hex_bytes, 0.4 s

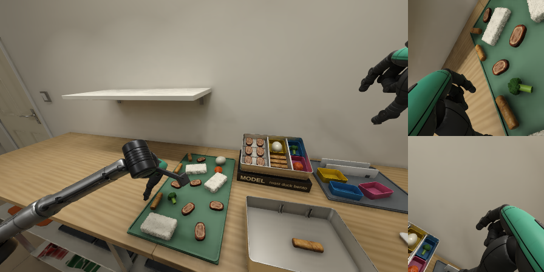R 340 64 284, 17 81 56, 24 -59 77, 48, tips 15 4 125, 15 90 125, 6 43 74, -10 40 66, -22 39 59. L -186 339 358, -39 92 8, -17 1 -99, 52, tips 15 -1 125, 15 -92 126, 6 -44 74, -10 -40 66, -22 -39 60. Base. Head 17 16. Camera 428, -2 41 91, 100 4 0

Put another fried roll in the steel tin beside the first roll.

7FE8057FE80D7FD8077F68008008008008008008008008008008008008008008008197F98A180080080075D800800800800800800800800800800800800800800800800800800800800
